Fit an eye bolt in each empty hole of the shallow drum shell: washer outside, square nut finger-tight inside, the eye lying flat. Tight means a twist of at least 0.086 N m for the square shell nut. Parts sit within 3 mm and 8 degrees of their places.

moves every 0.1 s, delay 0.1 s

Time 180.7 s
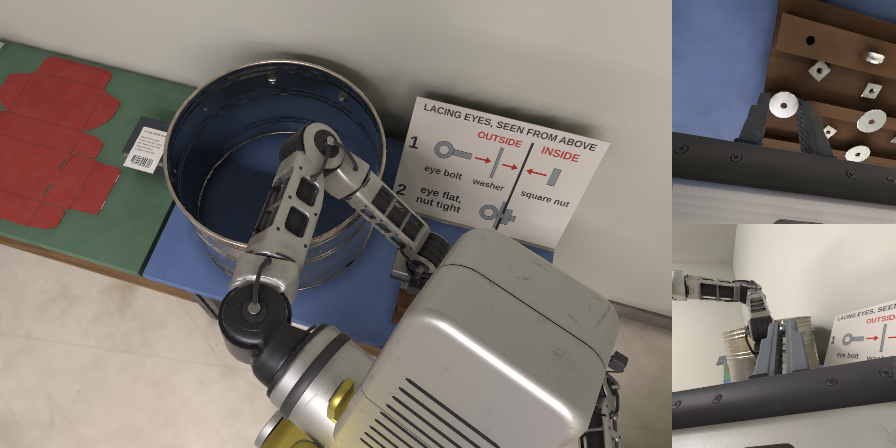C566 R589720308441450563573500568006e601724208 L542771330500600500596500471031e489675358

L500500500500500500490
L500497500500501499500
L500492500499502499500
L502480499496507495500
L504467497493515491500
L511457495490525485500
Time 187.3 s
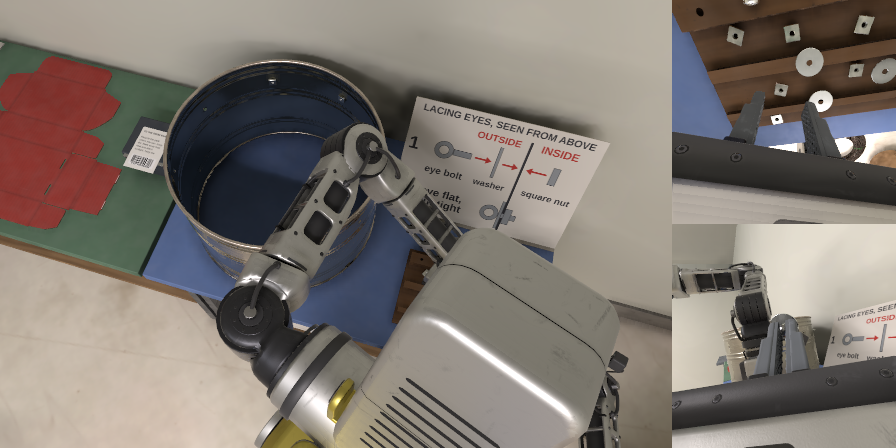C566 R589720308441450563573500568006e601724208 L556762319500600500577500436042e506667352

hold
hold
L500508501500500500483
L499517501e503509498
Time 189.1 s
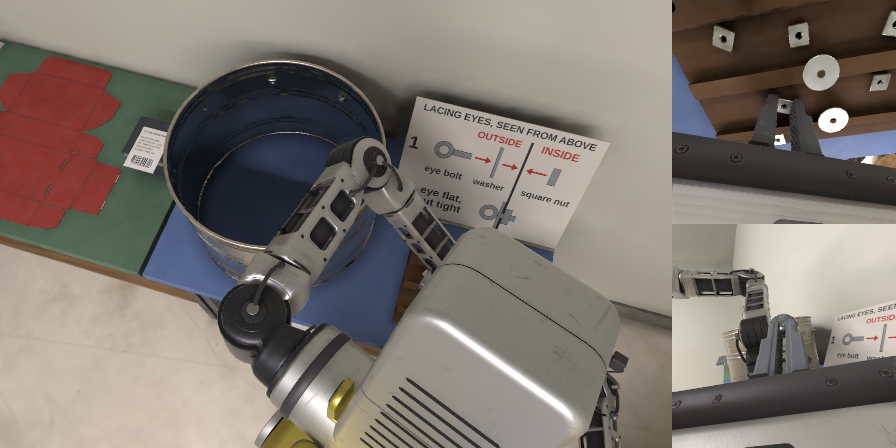C566 R589720308441450563573500568006e601724208 L555773319500600500577500436015e508673350

L500492500499498499500
L500482500498495497500
L500471500495490496500
L498460501492484494500
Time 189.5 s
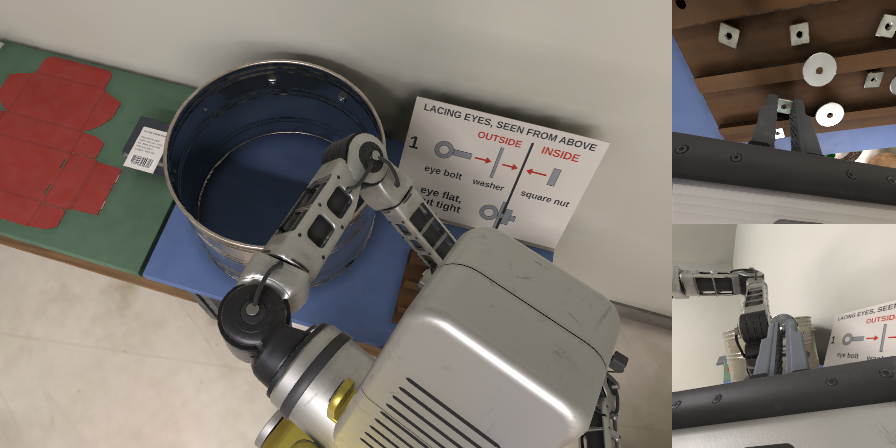C566 R589720308441450563573500568006e601724208 L555769319502600498580497439015e506671352

R498500501 L495453503489480492500e460476516
R491501504499499499500 L491448507487477491500e448476514
R482503508497499497500 L487446509485476490500e437480511
R468505515496498495500 L484446511483476491500e433485505
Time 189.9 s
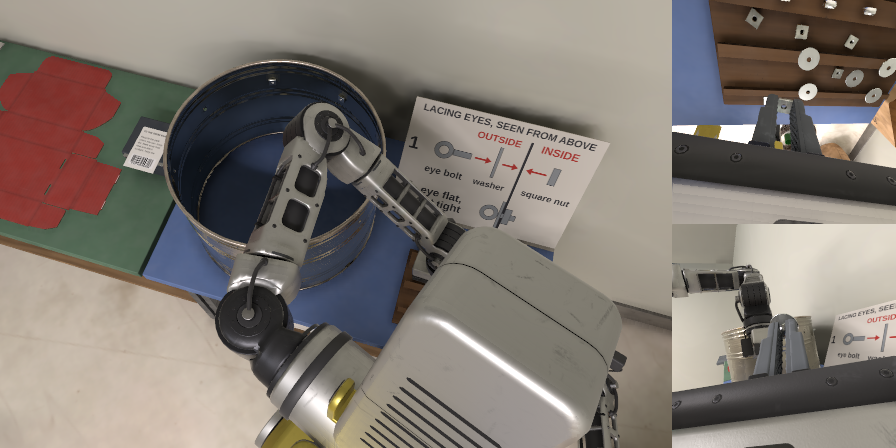C566 R586720309440451563572500569006e600725209 L552746321519597484593477472015e481659360

R455507520494497493500 L483445513482476493500
R447509524493496492500 L482446513481476494500
R444509525492496492500 L481446513479477494500
R442509525492496492500 L481445514478478495500
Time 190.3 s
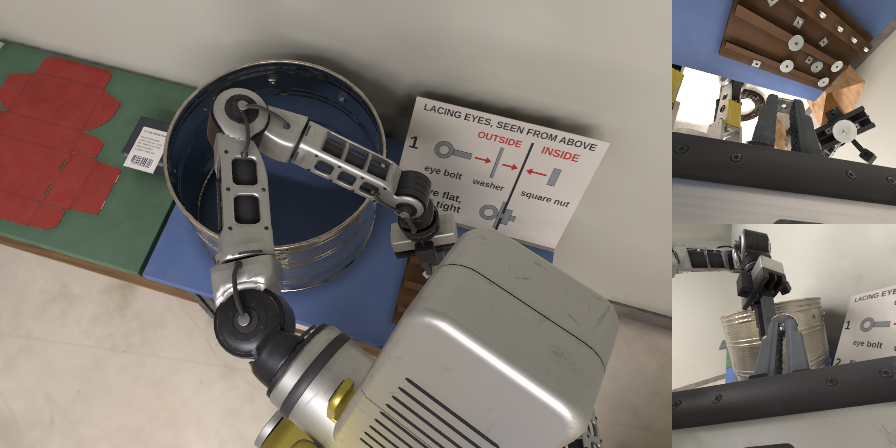C566 R569723317433462564569499572006e598726213 L546724326536589471593465509015e459656359

R443509525492496491500 L481445514477479496500
R445509525492496491500e496499530 L480449515476481497500
R447508525493496492500e496497532 L477453517475482498500
R455506523495498494500e493497531 L472462521474483499500
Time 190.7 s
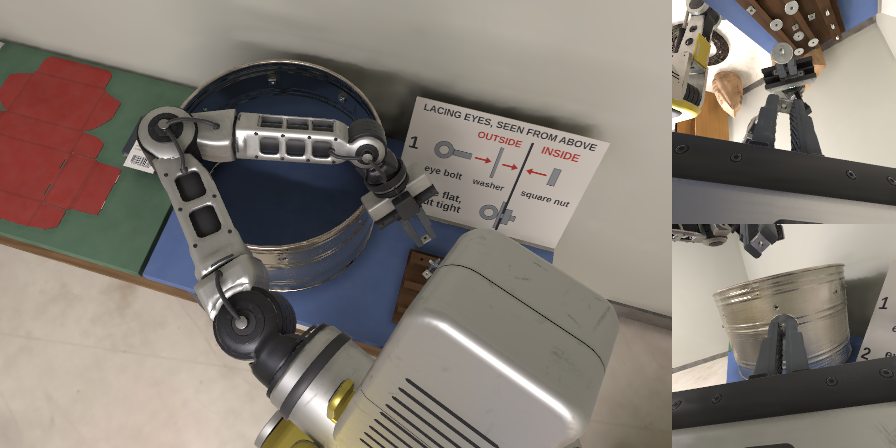C566 R544727329425478563565499576006e596727224 L537701332553573457582470550015e437657351

R464503520496499496500e491498526 L467473524473484499500
R477501514 L461484528472485500500
R487499509 L457492531471486501500
R495499504 L458500530471488501500
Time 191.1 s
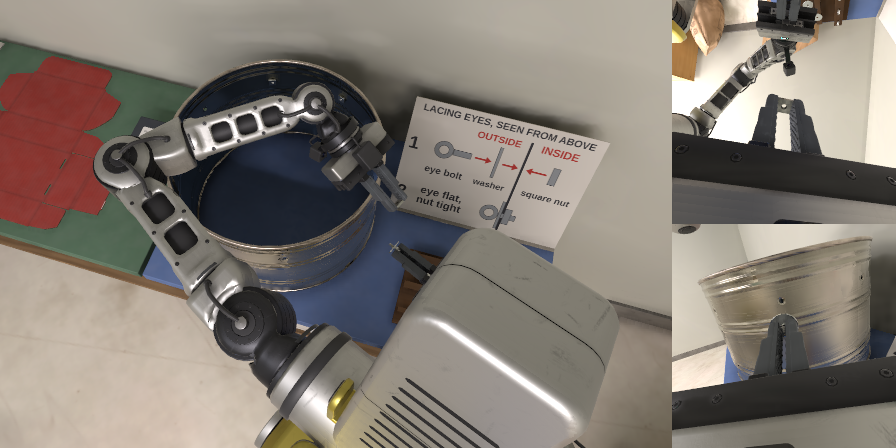C566 R527728338423486562563500578006e591727236 L521687345567550445563500578015e420663339

L461507527471490501500
L469518522470492502500
L477529516470493502500
L487541510471495503500
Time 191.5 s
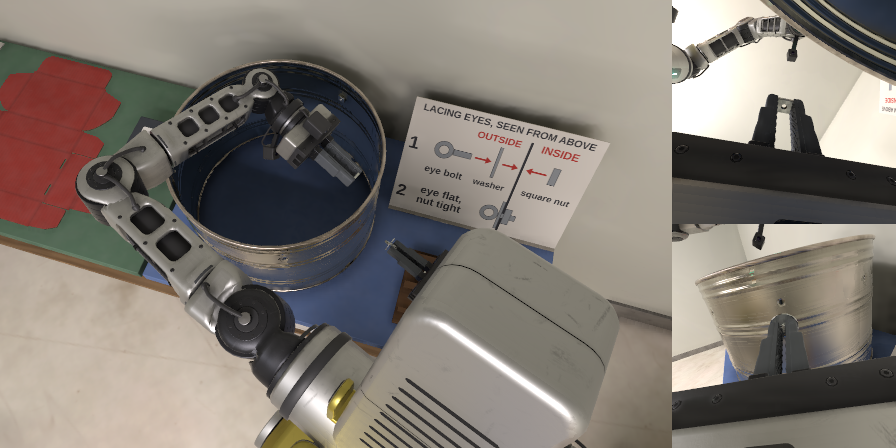C566 R527728338423486562563500578006e591726236 L506690355574528439552533579015e417665336

L493549505473496503500
L497550503477497502500e525507524
L499547502483498502500e527511521
L500539501490499501500
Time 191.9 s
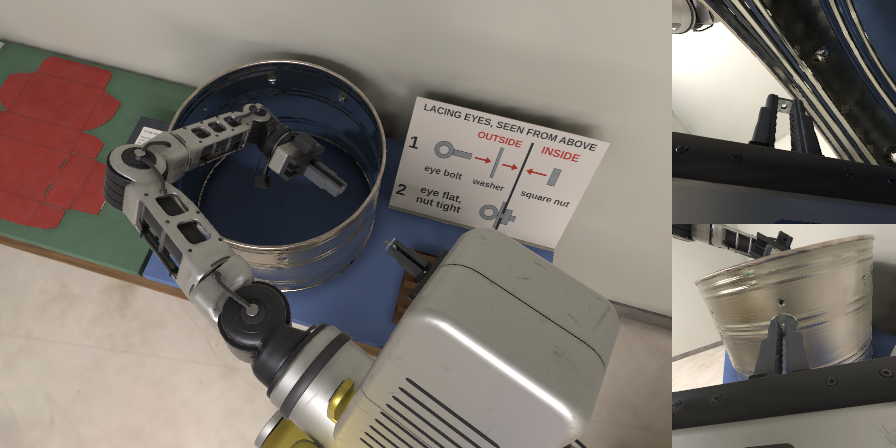C566 R527728338423486562563500578006e591726236 L502710358578505437545564562015e425667343

L500532499495500501500
L500521500
L500513500
L500506500500500500500
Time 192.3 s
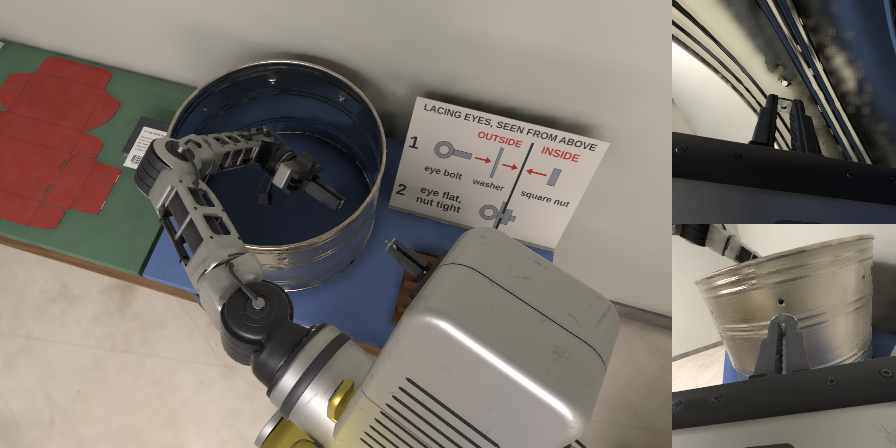C566 R527728338423486562563500578006e591726236 L502725358578500437544571555015e434673349

L500502500
hold
hold
R494498504499500498500 L503499497
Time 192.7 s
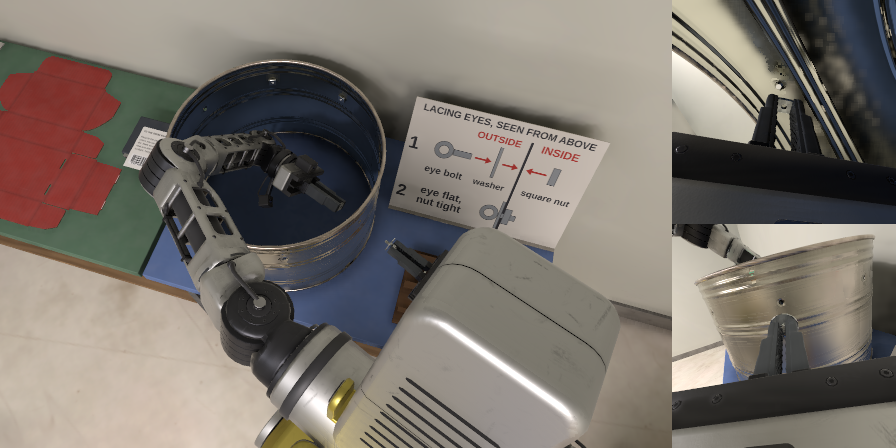C566 R527728338423486562563500578006e591726236 L502726358578500437544571555015e435674349

R488496509497500497500 L506498494
R481494513496500495500 L509497491
R478494515495501494500 L511497489500501500500
R480494513496501494500 L510497489
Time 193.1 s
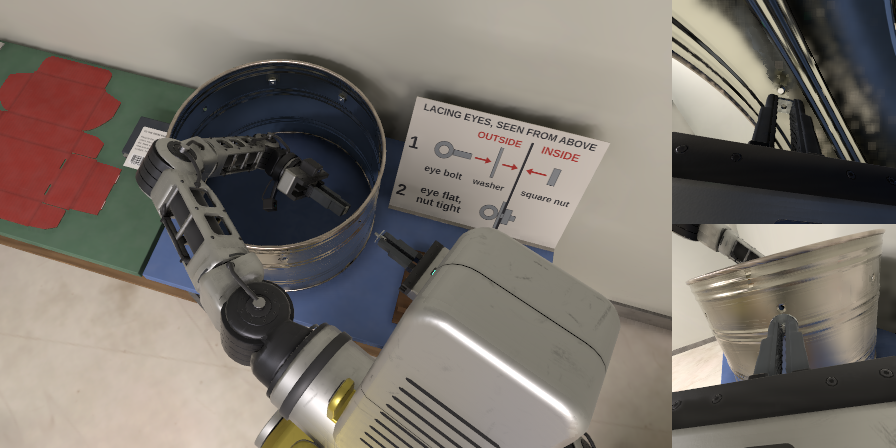C566 R519726344422495563563500578006e592722244 L506725355578500437544571555015e434673349

R486496510497501495500 L507498492
R493498505 L504499496
R498499501
hold
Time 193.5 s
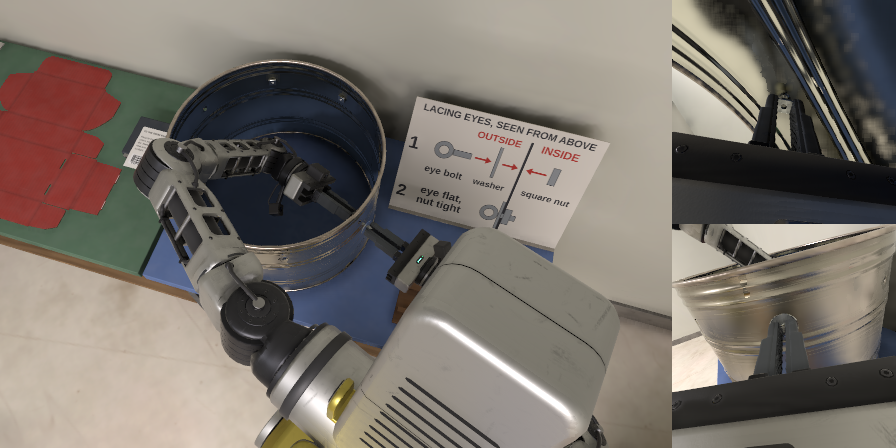C566 R515725347423500564564500577006e594719249 L508724352577500437545571555015e433672349

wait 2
R499500500
R498500501
R496500502
R495500503
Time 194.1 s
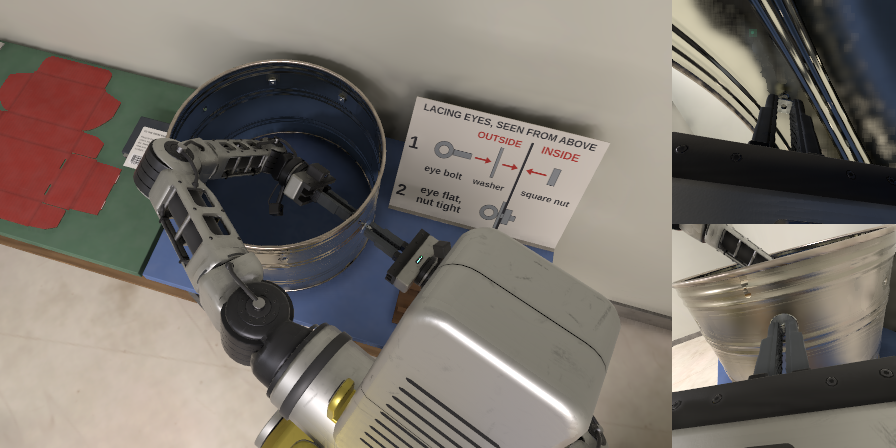C566 R515724347423500564564500577006e593719249 L508724352577500437545571555015e433672349

R495500504
R496500504
R496500503
R496500503
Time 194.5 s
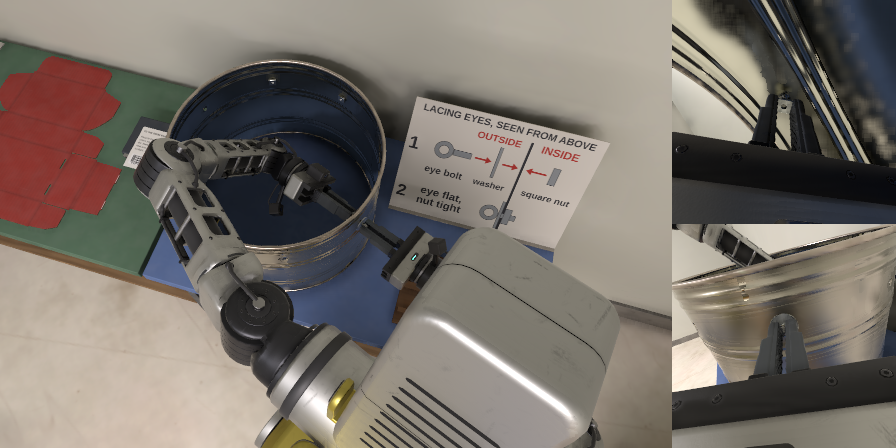C566 R513724348423500564564500577006e592719251 L508724352577500437545571555015e433672349

R495500504
R500500500
hold
hold
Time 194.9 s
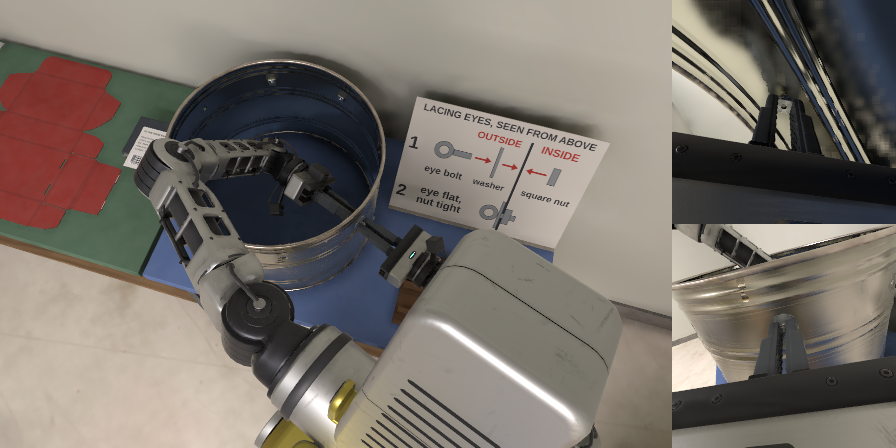C566 R512724349423500564564500577006e591719252 L508724352577500437545571555015e433672349

hold
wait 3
L501500500
L502500499
L502500498
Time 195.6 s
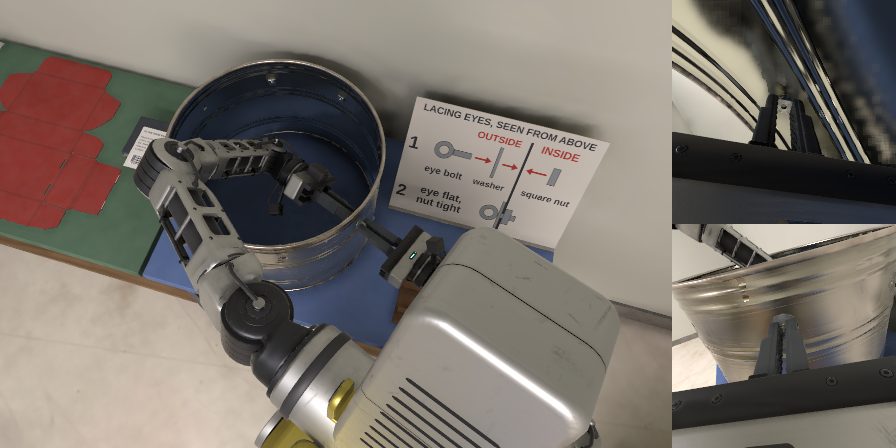C566 R512724349423500564564500577006e591719252 L508724352577500437545571555015e433672349

L503500497
L503500497
L503500498
L503500498
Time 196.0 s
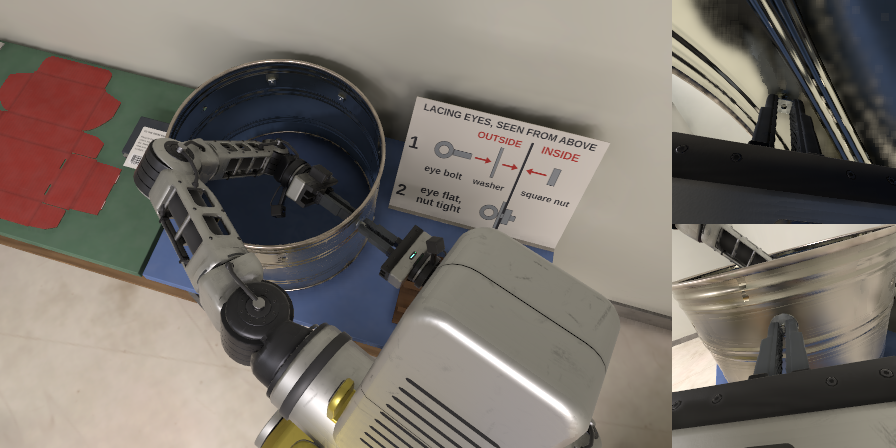C566 R512724349423500564564500577006e591719252 L509724351577500437545571555015e433672349

L503500498
L504500497
L505500496
R499500500 L499500500
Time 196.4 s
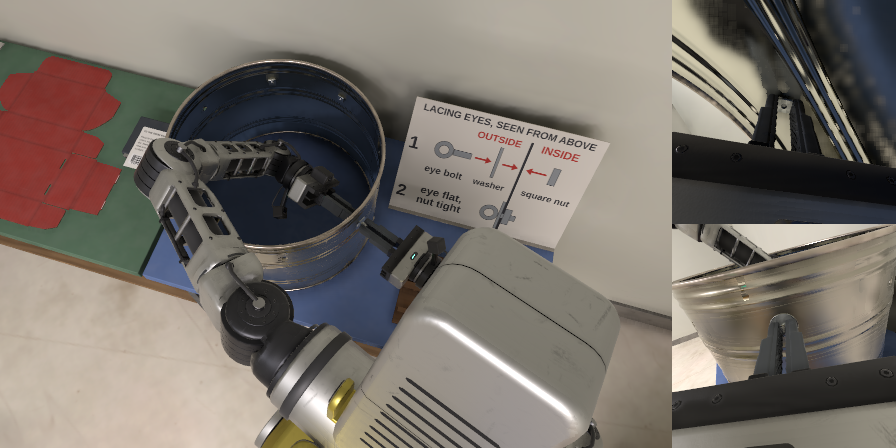C566 R513725348423500564564500577006e591719251 L510724351577501437544571555015e433672349

hold
R499500501 L499500501
hold
hold
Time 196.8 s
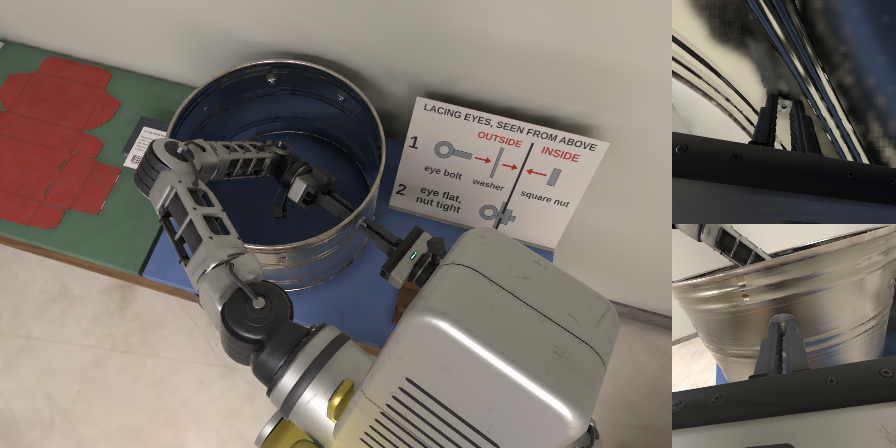C566 R513725349423500564564500577006e591719251 L510724351577500437544571555015e433673349

hold
R500500500482500515500 L501499500515500487500
R500500500463500530500 L501500499530500475500
R500500500457500535500 L501500499535500471500
R500500501457500535500 L501499500536500471500
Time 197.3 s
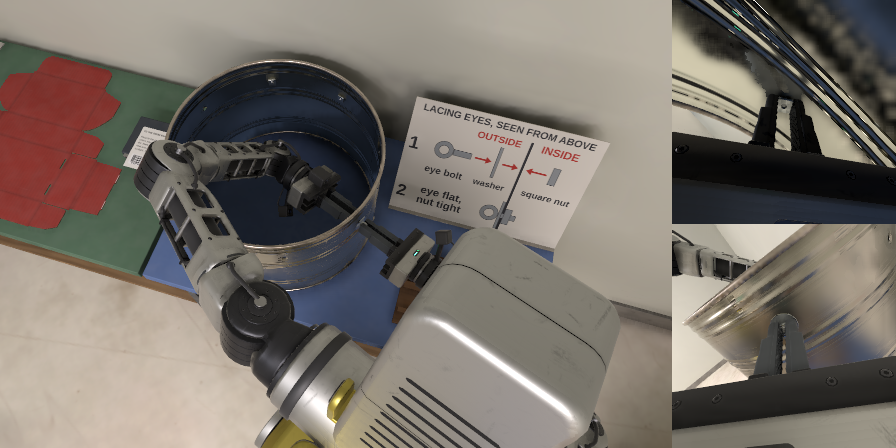C566 R513725348423500564557544569006e593717252 L510724351577500436558540571015e433673348

R500500501456500535500 L501499500536500471500
R500500501456500535500 L501500500536500471500
R500501501456500535500 L501500500536500471500
R499501501456500535500 L501500500536500471500e500499500
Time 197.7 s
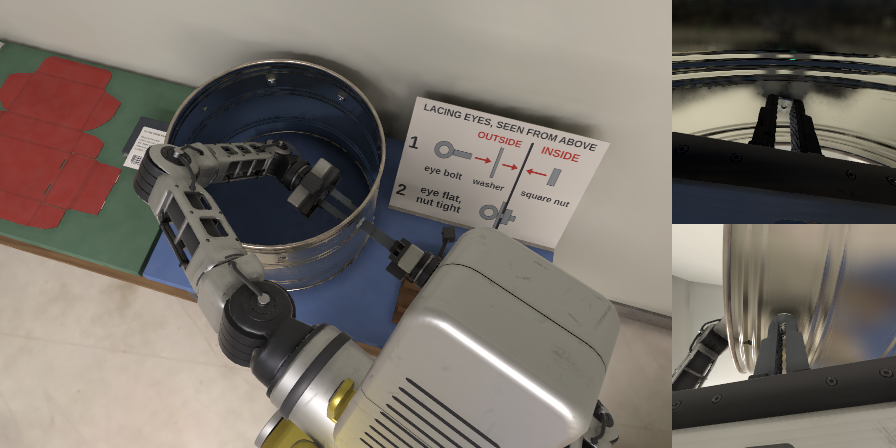C566 R513724349423499563515597520006e596713255 L510724351577500436561471573015e432675348

R499501500456500534500 L501500500536499471500
R500500500456500534500 L501499500536499471500
R499501500456500534500 L501499499536500471500
R499501500456500534500 L501499500536500471500
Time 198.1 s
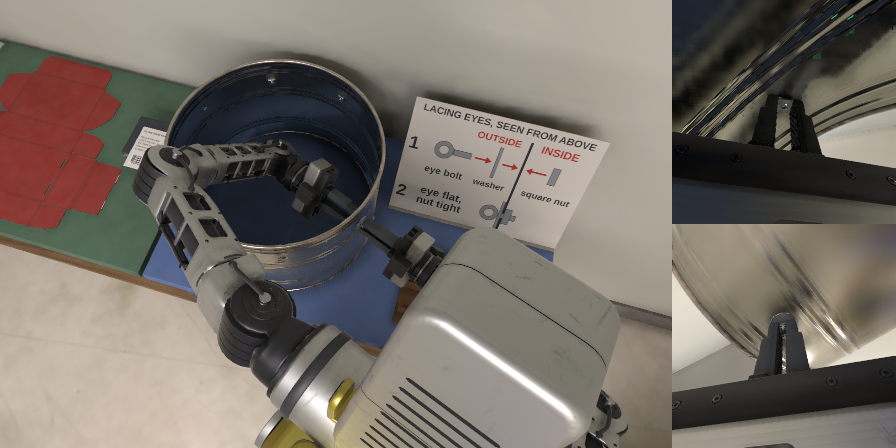C566 R513724349423499564463582457006e598709257 L510724351577501436535416541015e432675347

R499501501456500534500 L501499500536500471500
R499501500456500534500e504487509 L501499500536500471500
R499502500456500534500 L501499500536500471500
R498502500456500534500 L501499500536500471500
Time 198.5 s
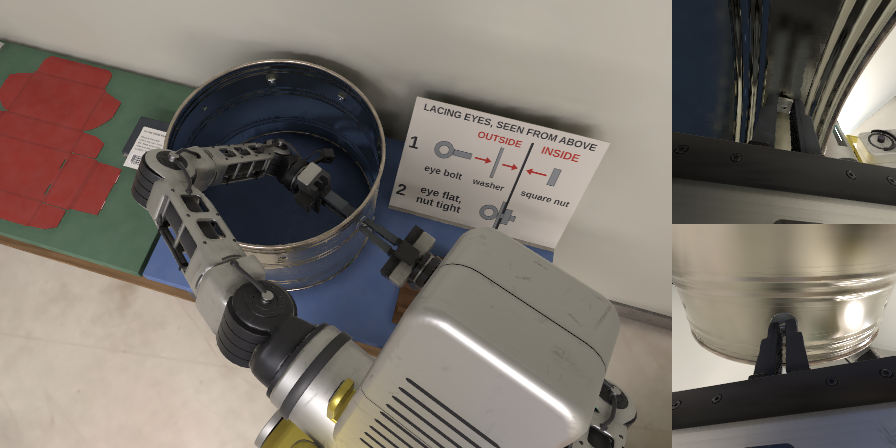C566 R513724349423499564436511424006e599705260 L510724351577501436492401489015e431676346

R498502500456499534500 L501499500536500471500e499500499
R498501499456499535500 L501499500536500471500
R498501500456499535500 L501498500536500471500
R498501499456499534500 L501499500535500471500
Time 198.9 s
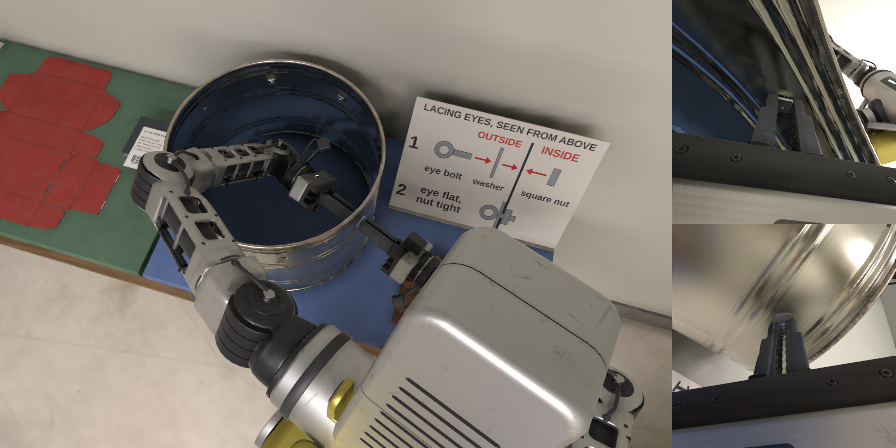C566 R513724349423499564453432443006e600699263 L510724351577501437453433442015e430677346

R498501500456499534500 L501499500535500470500
R499501499459499532500 L501499500533500472500e500499500
R500501498475499520500 L500498500521500483500
R501501497491500506500
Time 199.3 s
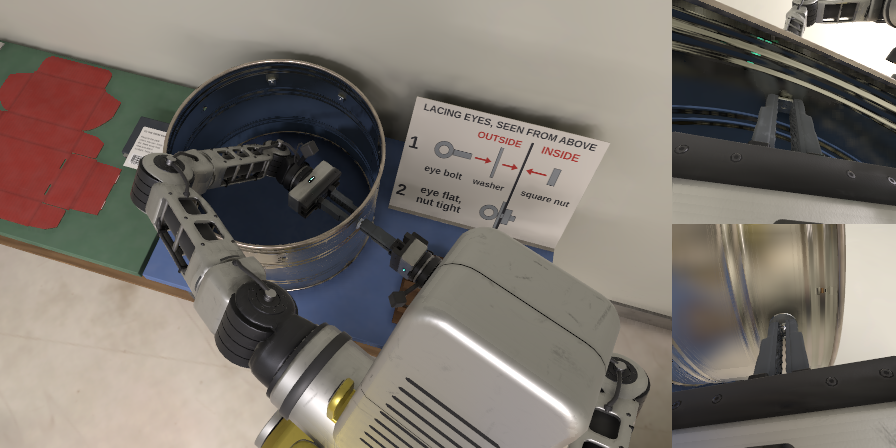C566 R513724349423499564498400496006e601693267 L510724351577500437437491423015e430678345

R501502498498500500500 L499499501
R501502498
L499500502500499500500
hold
hold
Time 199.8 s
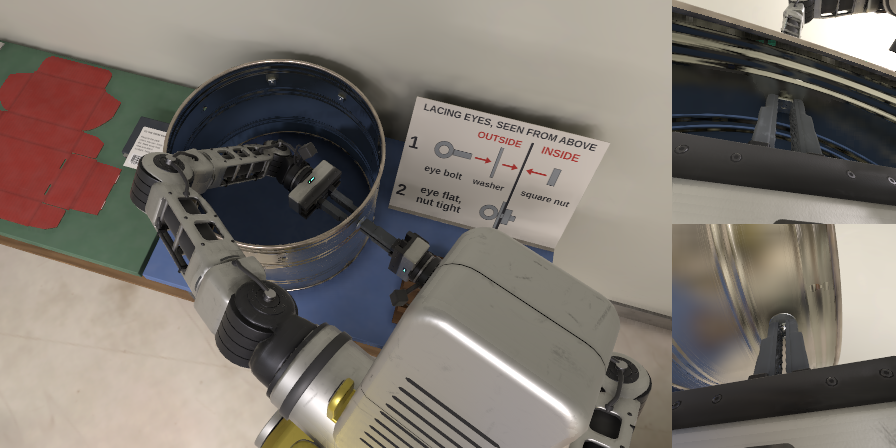C566 R513724348423500564501400500006e601693267 L510724350577501437437495423015e430677345

L500500500500500500500
hold
hold
hold
L500500500
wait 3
L500500500500500500515
R499501501 L499499502500500500514
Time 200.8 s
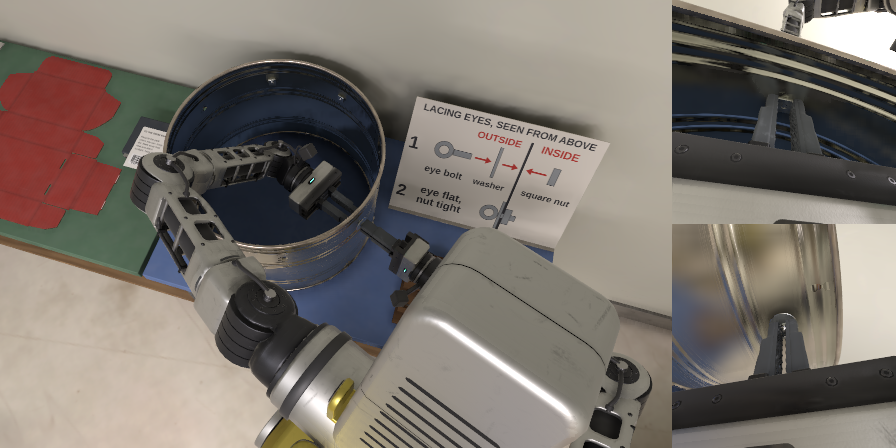C566 R513724348423500564500400500006e601693267 L510724350577501437437495423015e430678345

R498501502 L498498503
R498501501
R499501500503500497500 L500499501497499502500
R499502499519500484500 L501499501481499515500
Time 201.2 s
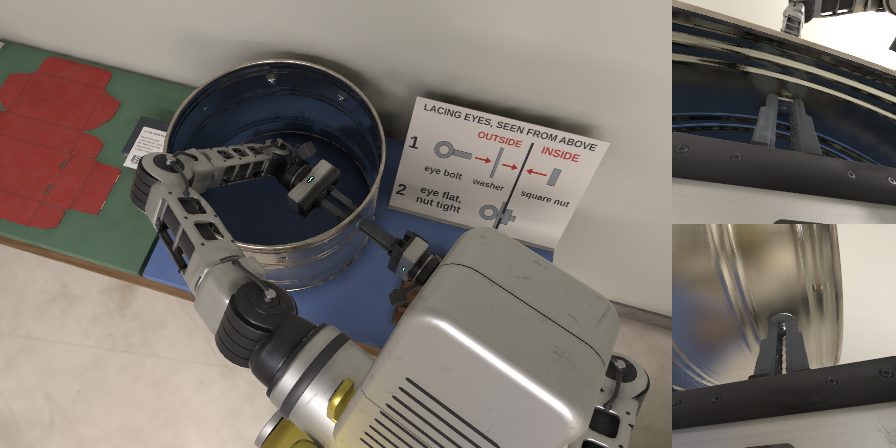C566 R512725349423500564500400499006e600693268 L510724351577501437437494423023e430677345

R500500500536500470500 L500501500464500529500
R500500500544500464500 L500501500457500534500
R500501500545500463500 L500501500456499535500
R500501500545500464500 L500500500456499536500
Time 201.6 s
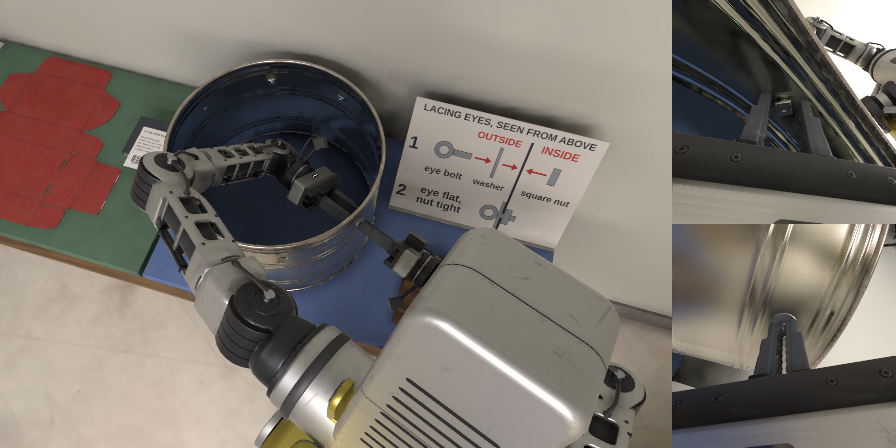C566 R512725349423500564453431444006e600699264 L510724351578501437458426448029e430677346

R500501500545500464500 L499500499456500535500e503496503
R500501501545500464500 L500500500456500535500
R501501500545500464500 L500500500456500535500
R501501500545501463500 L500501500456499536500
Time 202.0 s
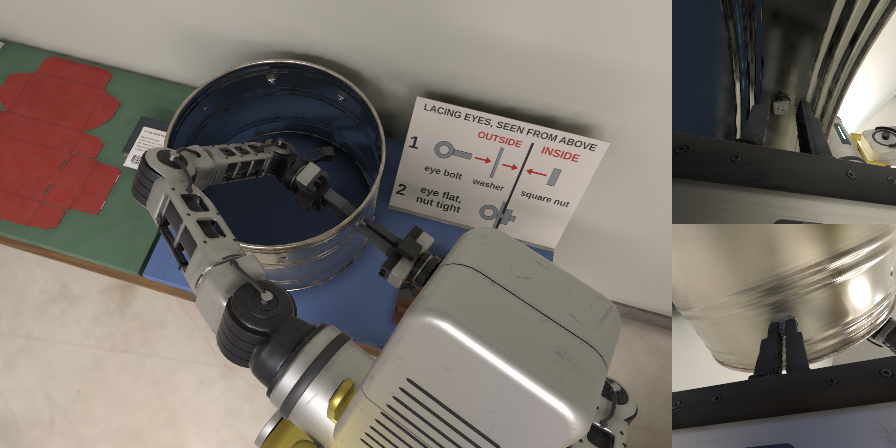C566 R512725349423499563437502423006e599703261 L510724351577501436502400501029e431676346

R501501501545501463500 L500500500456499536500
R500501501545501464500 L500500500455500535500
R500500501544501464500 L500500500455500535500
R501500501544500464500 L500500500456500535500e503495503
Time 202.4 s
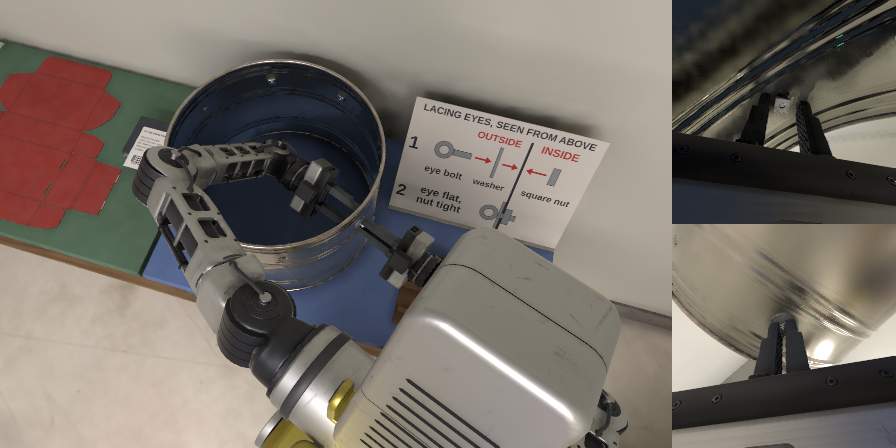C566 R512725349423499564460579453006e597709258 L510724351577500436549437560029e431675347

R501500501545500464500 L500500500456499535500
R500500500545500464500e497507496 L500500500456500536500
R500500500545501464500 L500500500456500536500
R500500500545500464500 L500500501456500535500
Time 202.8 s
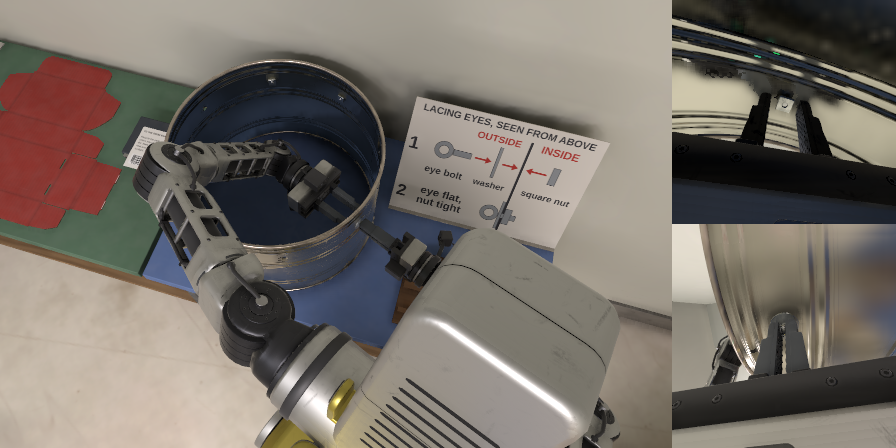C566 R512725349423500564513598517006e596712256 L510724351577500436563517576029e432674348

R500500500542500466500 L500500500459499533500
R500500500526500479500 L500500500475500520500
L500500500491500507500
hold
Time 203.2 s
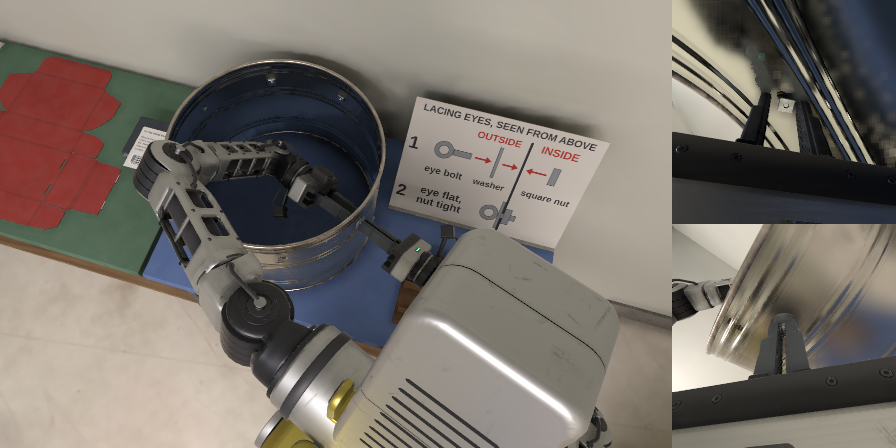C566 R513725349423500564548566558006e594715254 L510724351577500436545570555029e433673348

hold
L500500500500500499471
R499500500500500500500
hold
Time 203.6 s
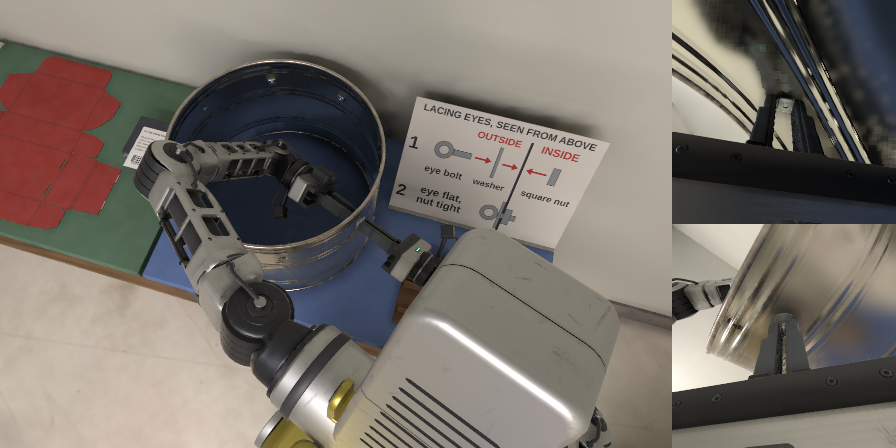C566 R512724349423499563547567558006e594716254 L510724351578500437545571555015e433673348

R500500500
R500500500497500502500 L500499499503500498500
R500500500481500515500 L500499500519500485500e501498501
R500501500463500529500 L500500500536501472500
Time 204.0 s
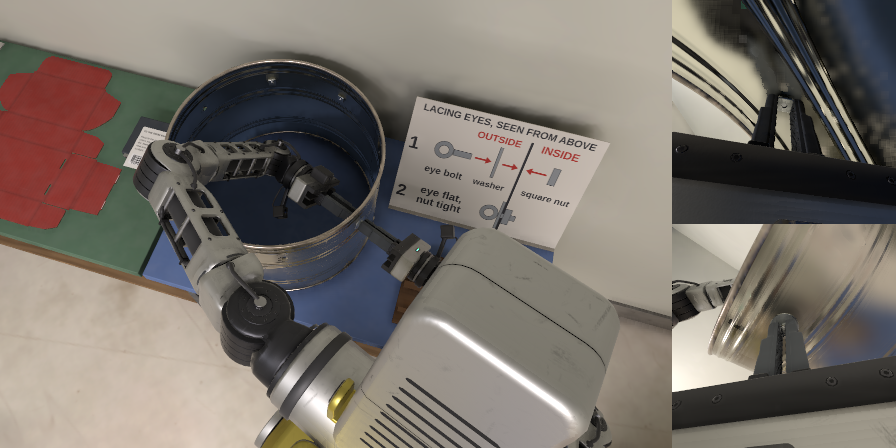C566 R512724349423499563544572554006e594715254 L510724351578500437548566558015e433673348

R501501501456500535500 L501500500543500466500
R500501500455500536500 L500500500544500465500
R500501500455500536500 L500500500544500465500
R500501500455500535500 L500500500544500464500
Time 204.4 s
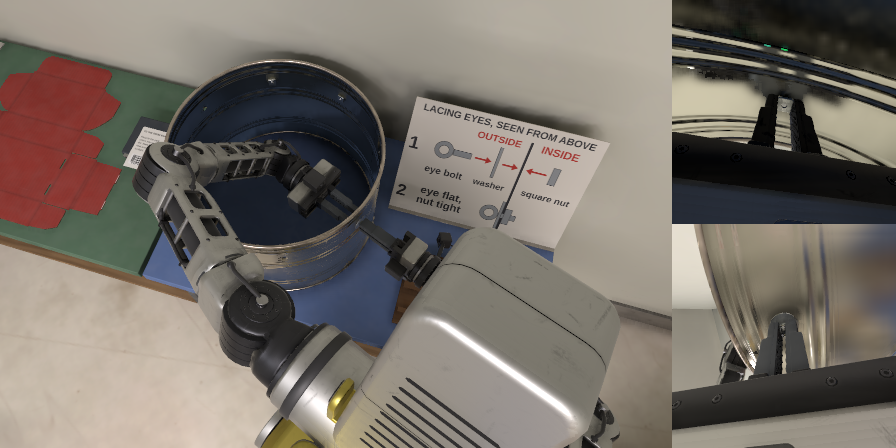C566 R512724349423499564494600495006e596712256 L510724351577501436563490577015e432674348

R500501500455499535500 L501500500544500464500
R500501500455499536500 L501499500544500465500e499501499
R499501499455500536500 L500499500544500465500
R499501499454500535500 L500499500544500464500
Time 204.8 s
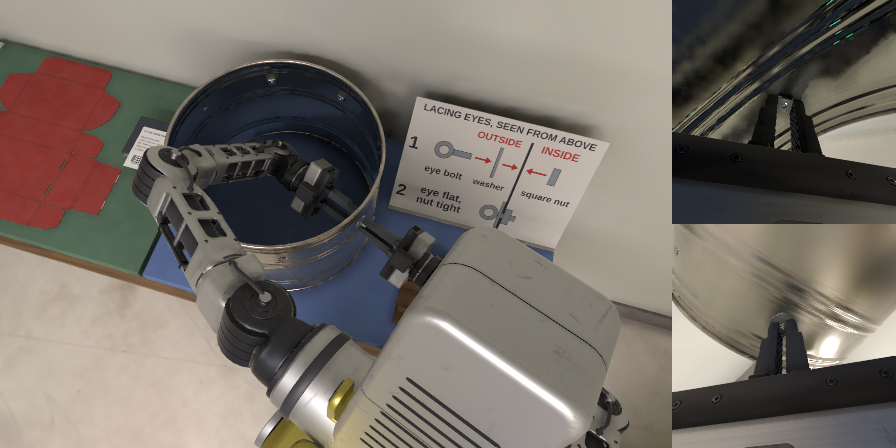C566 R513724349423499564447557438006e598708258 L510724351577501436537418544015e431675347

R499501499454499535500 L501500501544500464500
R499501500455499536500 L501499501544500465500
R499501499455499536500 L501499501544500465500e499499500
R499502499454499535500e504483511 L501499501544500464500
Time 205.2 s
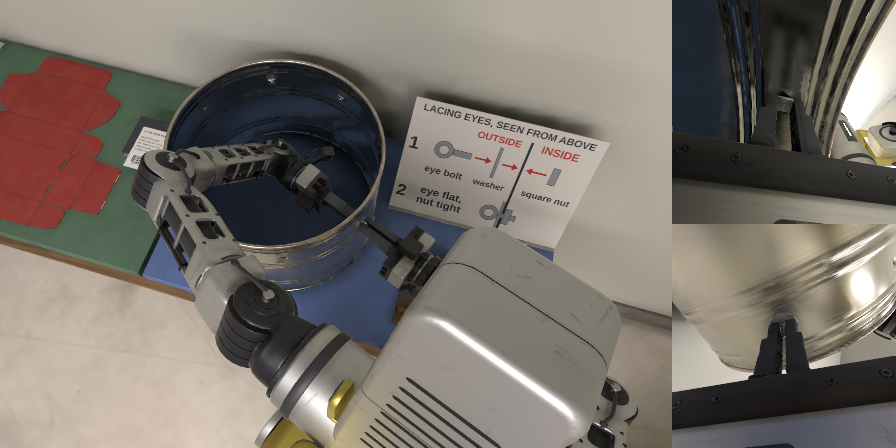C566 R513724349423499564438473426006e599703261 L510724350577501436485403480015e431677346

R499501499454499535500 L501499501544500464500
R498502499455500535500 L501499501544500464500
R498502499455500536500 L501499501544500464500
R499502499458499533500e500482511 L501498500541500466500
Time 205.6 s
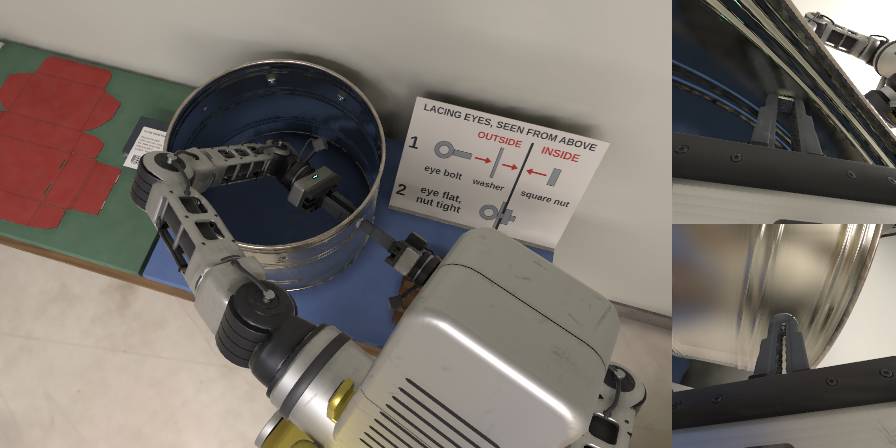C566 R513724349424499565474408469006e600697265 L510725351577502436443456430015e430677346

R499501499473499520500 L501498500525499479500
R499502499 L500499500508499492500
L500499500501500498500
R499502499500500499500
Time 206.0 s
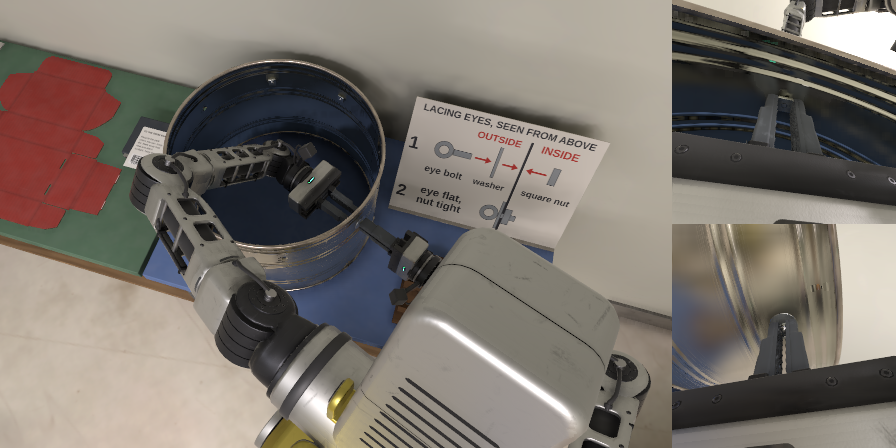C566 R513724349423500564500400500006e601692268 L510724351578501437437495423015e429678345

L501499500500500500514
hold
L500500500
hold
hold
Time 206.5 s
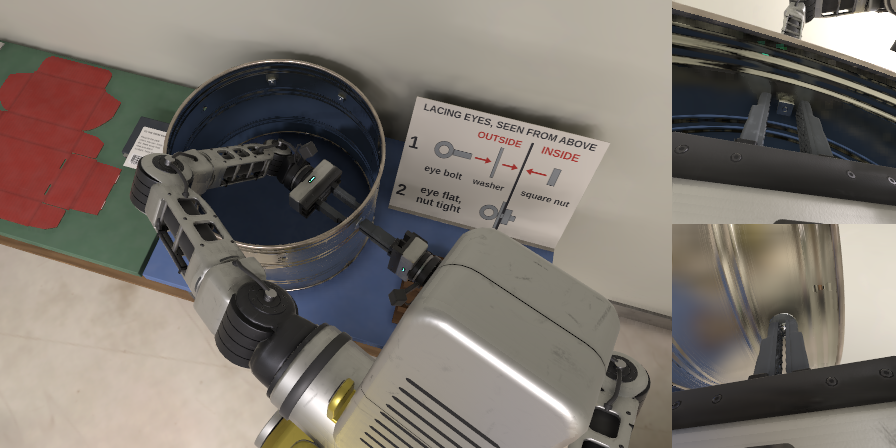C566 R512725349423500564500400500006e601693268 L511724351577501437437495423029e429678345

hold
R500500500503500497500 L499501500496500502500
R500500500519500485500 L499501500481499515500
R500500500536500471500 L500500500465499528500
R500501500544500465500 L500499500457500534500
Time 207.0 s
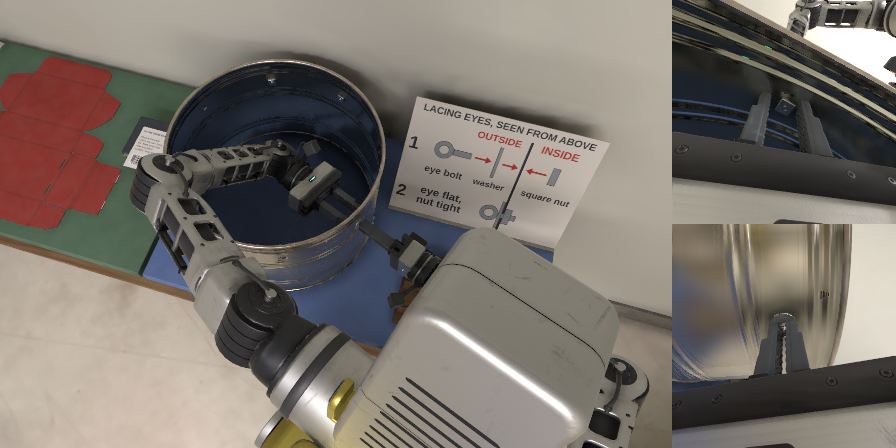C566 R512725349423500564483403480006e601694267 L510724351578501437440470426029e429678345

R500501500545500464500 L500500500456500535500e503496503
R500501500545500463500 L500501500456500535500
R500501500545500463500 L500500500456500535500
R500501501545500464500 L500500500456500536500
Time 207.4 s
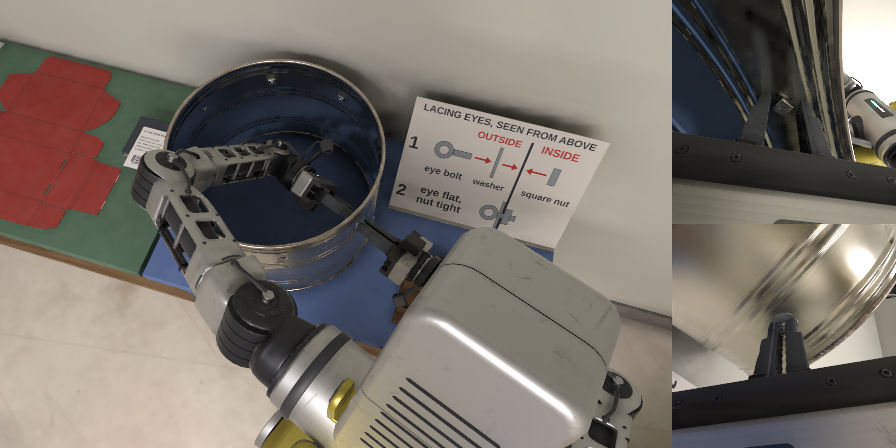C566 R512725349423500564442459430006e600700263 L510724351577501437475408469029e430676346

R500501501545500464500 L500500500456499536500
R501501501544501464500 L500500500456499535500e503496503
R501501500544501464500 L500500500456500535500
R501501500545501463500 L500500500456500535500
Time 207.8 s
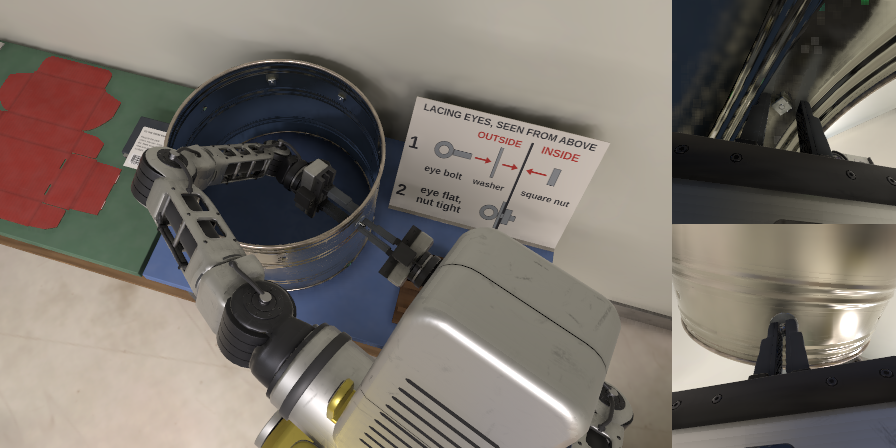C566 R512725349423499564443544431006e598706260 L510724351577501437528410533029e431675347

R501500501545501463500 L500500500456499536500
R501500501545500464500 L500500500456499536500
R500500500545500464500 L500500500455500535500
R500500500545500464500e497507496 L500500500455500535500
